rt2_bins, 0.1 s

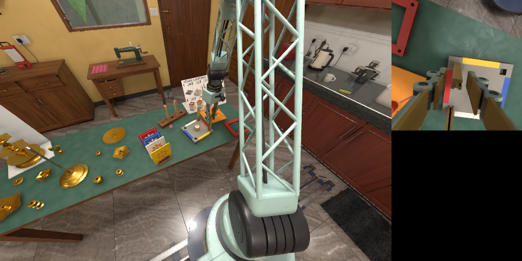R 645 -218 930, 0 0 -100, -23 97 0, 40. Camera 51 177 1585, 60 -28 -75, -42 -91 0

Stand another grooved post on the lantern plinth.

0 128 128 134 128 128 128 196
